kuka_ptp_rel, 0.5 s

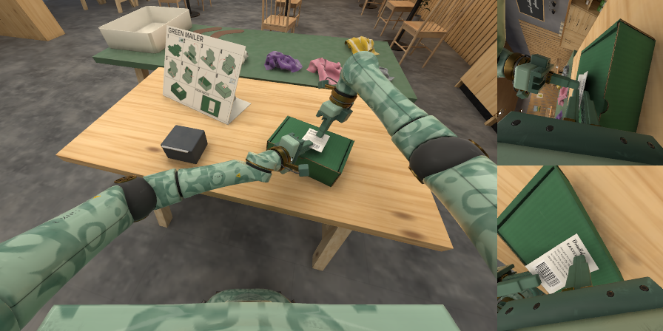R joints 75 24 -48 53 106 -124 24, 622 -251 96, -7 16 -99, 61 -78 -17, 0. L joints 61 5 -82 80 -2 -26 -17, 555 -188 107, 58 -78 -24, -20 15 -97, 6. Torso joints 282. Base. Head 0 53. Camera 162 0 528, 60 0 -80, 0 -100 0

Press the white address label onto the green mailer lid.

R: PTP_REL {A1 -0.02, A2 -0.05, A3 0.00, A4 -0.11, A5 -0.08, A6 0.07, A7 -0.10}
L: PTP_REL {A1 -0.88, A2 2.15, A3 -0.36, A4 4.06, A5 -0.51, A6 -2.17, A7 1.23}
L: GRIP(9.2)
